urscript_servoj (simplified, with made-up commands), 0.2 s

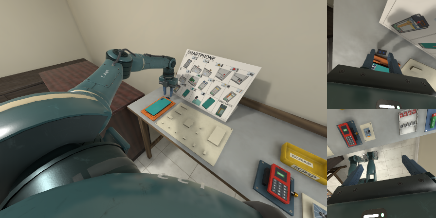R joints 116 77 -85 119 -69 113 -133, 330 -340 259, 0 0 -100, 0 -100 0, 110. L joints 94 46 -115 51 107 -75 14, 569 445 28, 0 -1 -100, 21 -98 1, 36. Torso joints 351. Base. Camera 91 56 460, 54 49 -68, 67 -74 0
right: servoj([2.0184, 1.3420, -1.4765, 2.0782, -1.2031, 1.9752, -2.3238])
right: rq_move(0)
left: servoj([1.6389, 0.8062, -2.0004, 0.8963, 1.8603, -1.3116, 0.2509])
left: rq_move(171)
set_torso([0.351])
set_base([0.000, 0.000, 0.0000])

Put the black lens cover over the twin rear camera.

left: servoj([1.6342, 0.8039, -1.9995, 0.8929, 1.8606, -1.3082, 0.2497])
